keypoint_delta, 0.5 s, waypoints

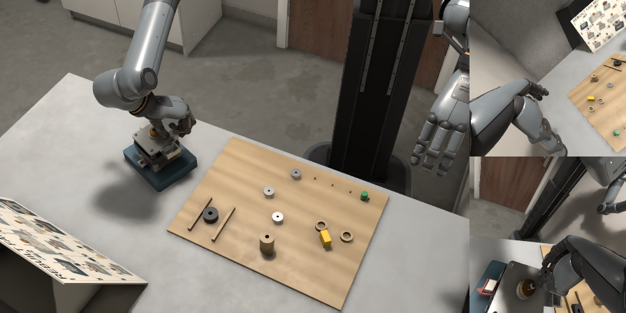R -174 920 844, 1 100 0, 92 0 39, 18, tips 16 28 123, 25 63 124, 6 62 124, -13 40 66. L 333 722 625, 0 100 0, 56 0 83, 96, tips 17 13 122, 29 -106 123, 6 -107 125, -18 -107 121. Base. Camera 1038, -3 77 64, 100 3 0

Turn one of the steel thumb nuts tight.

R500501500514500514486500485t501517496i499491498m500495498r500500495 L499500500 B500500500
